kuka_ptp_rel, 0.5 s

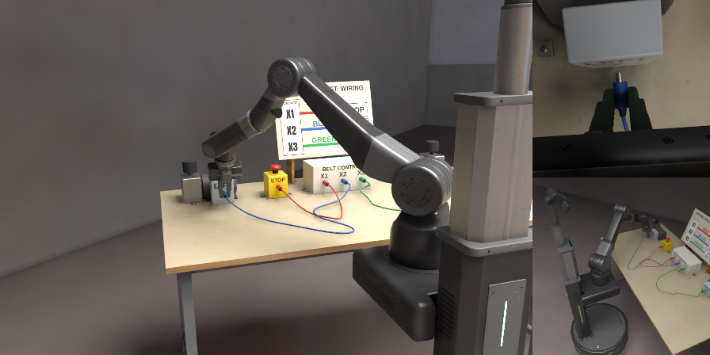R joints -39 62 55 -17 48 49, 695 366 51, 34 -1 -94, -2 -100 0, 15. Torso joints 453. Base. Camera -822 598 509, 94 -24 -26, -25 -97 -3

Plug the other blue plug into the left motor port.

PTP_REL {A1 0.78, A2 1.60, A3 -3.40, A4 0.36, A5 1.25, A6 -1.38}
GRIP(0.3)
